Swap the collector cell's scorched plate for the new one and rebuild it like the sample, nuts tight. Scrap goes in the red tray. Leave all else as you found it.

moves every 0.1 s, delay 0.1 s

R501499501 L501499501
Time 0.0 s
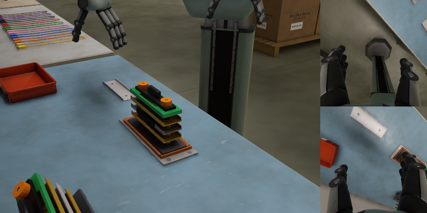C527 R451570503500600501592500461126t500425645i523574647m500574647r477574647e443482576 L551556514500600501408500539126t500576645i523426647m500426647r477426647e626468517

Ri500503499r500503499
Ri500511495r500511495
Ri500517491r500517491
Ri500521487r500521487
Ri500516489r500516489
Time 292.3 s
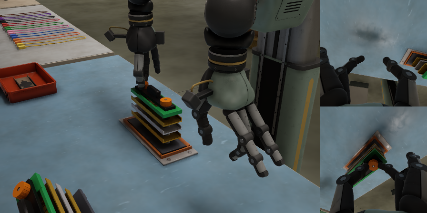C527 R485588469500600500528500596019t500480645i523581644m500517646r477585642e463476529 L523586386500600500437500577045t500532645i523397629m500470647r477399631e593491380

R501499501500559500500i500497501r500498501e493513501
R501499501500560499500
R500498501500559499500
R500499501500558500500e494512500
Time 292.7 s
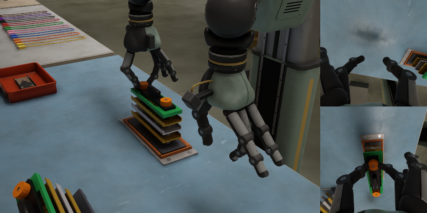C527 R485588469500600500592499538019t500480645i523578645m500517646r477582644e459482530 L523586386500600500437500577045t500532645i523397629m500470647r477399631e593491380

R500499501500558500500
R501499501500556500500m500476489r500499500
R500499501500535500500
R500499501500512500500
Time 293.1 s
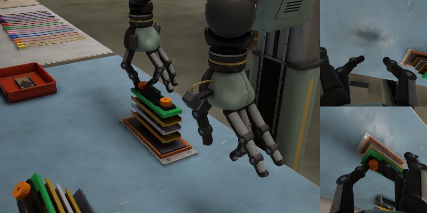C527 R485588468500600500591500459019t500481645i523578645m500517646r477581644e457488531 L523586386500600500437500577045t500532645i523397629m500470647r477399631e593491380

Rr500497501
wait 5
R501499500
hold
hold
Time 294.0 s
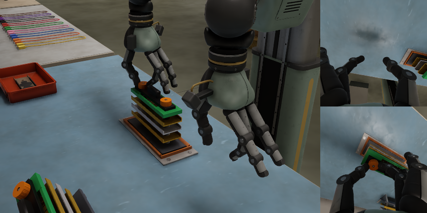C527 R485588468500600500589500455019t500481645i523578645m500517646r477579645e456489531 L523586386500600500437500577045t500532645i523397629m500470647r477399631e593491380

Rt500508497m500487495
R501499501500499500500t500500499m500499500
Rt500499500m500501500
R500499501
R500499501t500500499m500501500
R500499501499498500500t500499500m500501500
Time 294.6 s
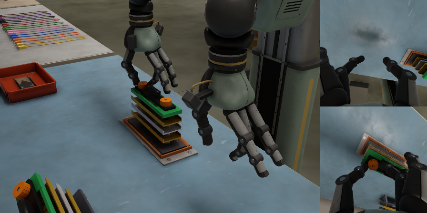C527 R485588468500600501590500456023t500478645i523578645m500519647r477579645e457488530 L523586386500600500437500577045t500532645i523397629m500470647r477399631e593491380

R501498501499490500500t500495500i500502499m500505500r500502499e502495500
R501496501500479500500t500494500i500512494r500512494
R500493502500463500500t500496500i500514492r500517490
R500491502500449500500t500499500i500514492r500516490
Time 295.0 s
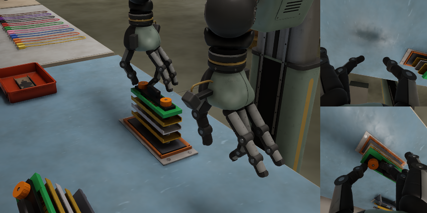C527 R485587468500600500596500471030t500475645i523581643m500522647r477582643e457486531 L523586386500600500437500577045t500532645i523397629m500470647r477399631e593491380

R500492502500442501500i500513491r500512491e509482499
R501494502500441501500i500511492r500508493e510482498
R501496502500441501500i500507494r500505495e508485499
R501498502500442500500r500503497e507488499
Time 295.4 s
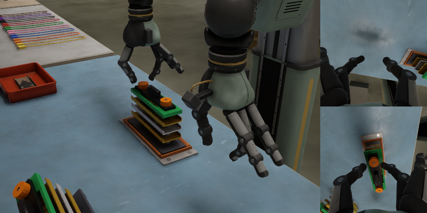C527 R485584468500600500586500551033t500474645i523599633m500524647r477599632e460479531 L523586386500600500437500577045t500532645i523397629m500470647r477399631e593491380

R500499502500441500500i500501499r500502499
R500499502500441500500
R500499501499442500500e510487497
R500499501499441500500i500503497
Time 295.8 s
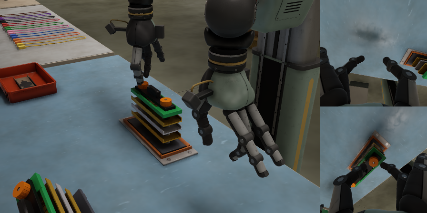C527 R485584469500600501517499599033t500474645i523600632m500524647r477603629e464474530 L523586386500600500437500577045t500532645i523397629m500470647r477399631e593491380

R500499501499442501500i500503497
R500500502500442501500
R500501502500442501500i500504497e512489494
R501503501500445500500
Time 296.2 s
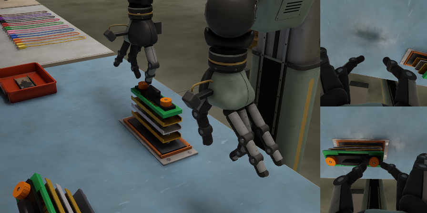C527 R485584469500600500434500575033t500474645i523600631m500524647r477602630e468469529 L523586386500600500437500577045t500532645i523397629m500470647r477399631e593491380

R501505501500465500500i500502498
R500507501
R500507501
R500505502499500500500
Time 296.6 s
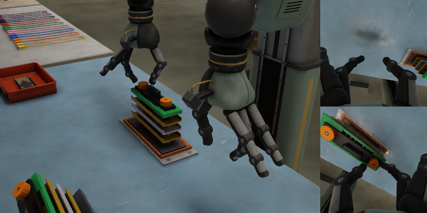C527 R485586468500600501405500532033t500474645i523603629m500524647r477602630e471467527 L523586386500600500437500577045t500532645i523397629m500470647r477399631e593491380

R500502502
hold
hold
hold
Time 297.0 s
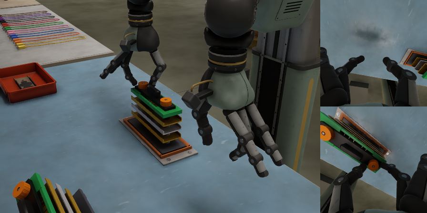C527 R485588468500600500405500532033t500474645i523603629m500524647r477602630e470468527 L523586386500600500437500577045t500532645i523397629m500470647r477399631e593491380

R501499501500501500500t500503500m500496500
R501499502t500504500m500494500
Rt500504500
Rt500504500m500494500
Rt500504500m500497499
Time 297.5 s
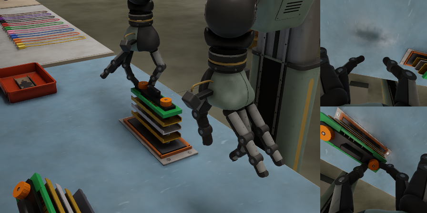C527 R485588469500600500405500533025t500477645i523603629m500520647r477602630e470468527 L523586386500600500437500577045t500532645i523397629m500470647r477399631e593491380

R500500501500501500500t500504500m500499499
R501500501500507500500t500503499i500499501m500492497
R501499501500517500500t500511496i500495504m500479492r500498502
R500499501500532500500t500519492i500494505m500467484r500494505
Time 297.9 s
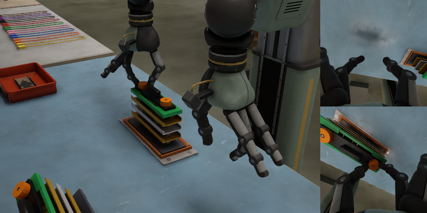C527 R485588469500600500408500540021t500480645i523602629m500518647r477602630e470468527 L523586386500600500437500577045t500532645i523397629m500470647r477399631e593491380

R501499501500546499500t500521490i500494505m500465481r500492506e492510502
R501499501500552499500t500522490i500494505m500466482r500493506
R501499501500554500500i500494505r500494505
R501499501500553500500t500521491i500493505r500493504
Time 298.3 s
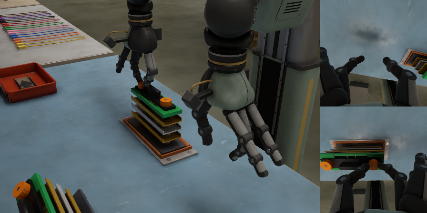C527 R485588469501600500454500589018t500481644i523595635m500516646r477595636e467472528 L523586386500600500437500577045t500532645i523397629m500470647r477399631e593492380

R501499501500554500500i500493504e492512500
R501499501500554500500
R501499501500553500500i500495503r500502499
R501499501500554499500i500493504e493512501
